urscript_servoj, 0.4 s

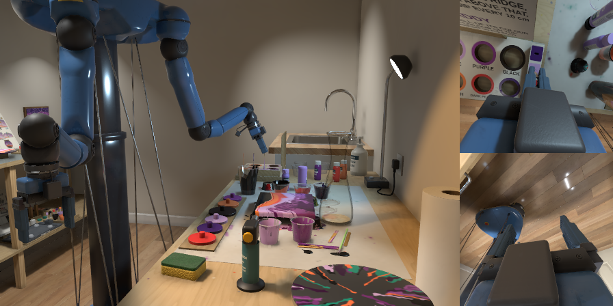R joints 45 9 104 0 -113 -45, 363 -499 132, 0 0 -100, 1 -100 0, 94. L joints 81 14 97 21 -97 -53, 234 681 154, 38 17 -91, 40 -92 0, 9. Torso joints 757. Base. Camera 1161 -898 426, -58 80 -15, 81 59 -1
servoj([0.7873, 0.1551, 1.8104, 0.0031, -1.9644, -0.7914]) # right
rq_move(0) # right
servoj([1.4140, 0.2449, 1.6938, 0.3652, -1.6890, -0.9179]) # left
rq_move(231) # left
set_torso([0.757])
set_base([0.000, 0.000, 0.0000])

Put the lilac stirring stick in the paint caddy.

servoj([1.4163, 0.2427, 1.6930, 0.3656, -1.6869, -0.9204]) # left
rq_move(255) # left
set_base([0.000, 0.000, 0.0001])
